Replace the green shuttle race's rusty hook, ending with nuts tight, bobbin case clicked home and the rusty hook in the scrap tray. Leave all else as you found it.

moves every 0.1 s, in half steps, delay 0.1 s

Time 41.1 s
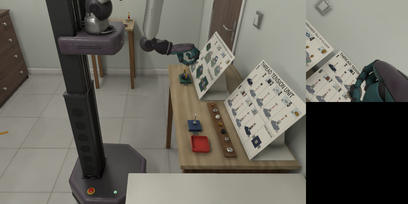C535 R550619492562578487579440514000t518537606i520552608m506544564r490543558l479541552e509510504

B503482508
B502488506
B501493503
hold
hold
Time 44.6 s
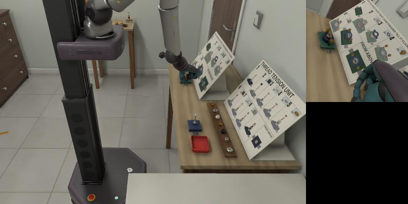C535 R546659515509599504571490570000t518539606i519550607m507544567r490542560l478540554e509528467

R498568500t500501499e506568501
R498562500e504562501
R498556500e502556500
R498550500t500502499e500552500
R498550500e500552500
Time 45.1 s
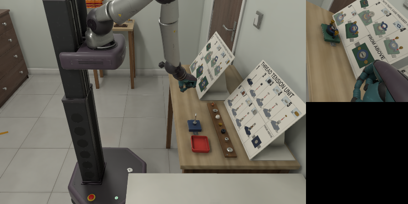C535 R546671515509599505571490570000t518538606i519550607m507544568r490542560l478540555e510539467

R498550498e498552500
R498544498e494546499
R498530498e492532499
R498514500e494516499
Re498506498
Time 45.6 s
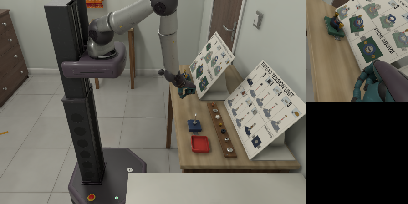C535 R546681515509599505571490570000t517538606i519550607m507544568r490542560l478540555e509549467

hold
hold
B499500500
B493500500
B483500500
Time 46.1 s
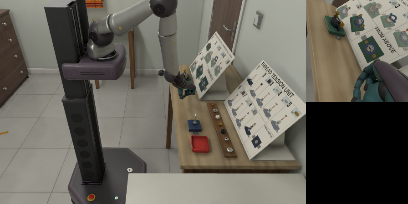C535 R545682515509599504571490570000t517538606i519550607m507544568r490542560l478540555e508549467

B470500500
B459500500
B450500500
B444500500
B439500500
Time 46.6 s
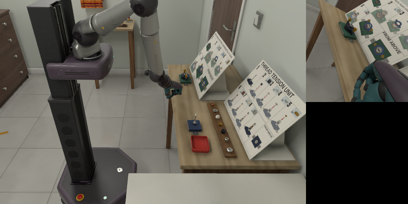C535 R522681515509599504571490570000t517538606i519550607m507544568r490542560l478540555e485549467

B436500500
B435500500
B437500500
B441500499
B447500499
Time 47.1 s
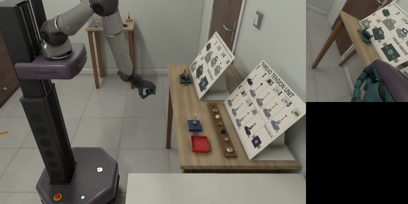C535 R487681515509599504571490570000t517538606i519550607m507544568r490542560l478540555e450549467

B455500500
B465500500
B475500500
B487500500
hold
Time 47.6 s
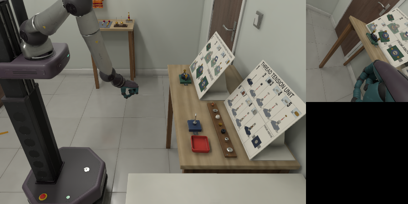C535 R469681515510599504571490570000t517538606i519550607m507544568r490542560l478540555e433549468

hold
B500500500
hold
hold
R498498500500502500500t500501500i500502500m500500502r500499501l501500501
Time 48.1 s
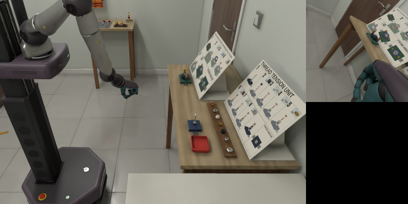C535 R470682515509599504571490570000t517538606i519550607m507544568r490542560l478540555e433549468

R500500500500504500500t500496501i499507500m500501503r500500502l501499503
R498500500500508500500t500494500i499511500m500501504r500501503
R498498500500512500500t500494501r500501503l500498503
R498498502500518502500t500496500m500500502r500500502l500500502
R499498504500524502500m500500502l500500502
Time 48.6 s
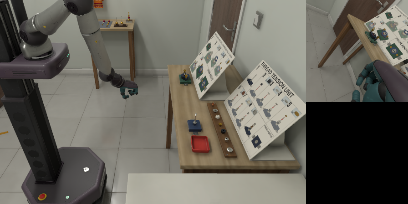C535 R470682515509599504574490566005t517533606i518561607m507545572r490542564l479539558e434549469

R499498506500532502500r500499501
R499500506501538504500m500499502r500499501
R501498506499544504500
R501500504499548504500r500499501
R501498506499548504500
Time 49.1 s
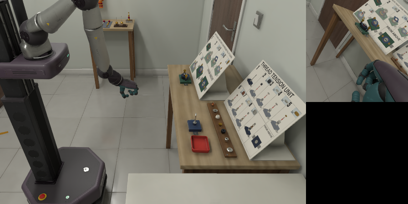C535 R470682517507600503590492543006t517532606i518562608m507544574r490540565l479539559e438546482

R501500506499550504500
R501498506501550504500
R501498506501550504500
R501498506501550504500
R499498506499550504500
